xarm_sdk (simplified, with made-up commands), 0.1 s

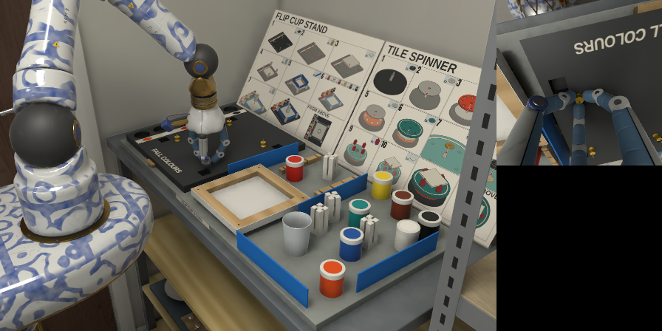R 428 117 51, 4 8 -100, 66 75 9, 13, tips 0 -14 146, 13 7 146, -12 7 147. Base. Camera -85 -847 644, 47 73 -49, 83 -56 -3
arm.set_servo_cartesian([427.9, 117.1, 51.4, 174.9, -1.1, 138.8])
arm.set_gripper_position(76)
arm.move_thumb(0.0, -14.5, 146.1)
arm.move_index(13.2, 7.2, 146.4)
arm.move_middle(-11.7, 6.6, 146.8)
base.move(0.0, 0.0, 0.0)

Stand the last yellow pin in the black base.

arm.set_servo_cartesian([427.9, 117.1, 51.1, 174.9, -1.1, 138.8])
arm.set_gripper_position(114)
arm.move_thumb(0.0, -18.5, 146.1)
arm.move_index(15.3, 8.5, 146.5)
arm.move_middle(-14.4, 8.4, 146.9)
base.move(0.1, -0.1, 0.0)
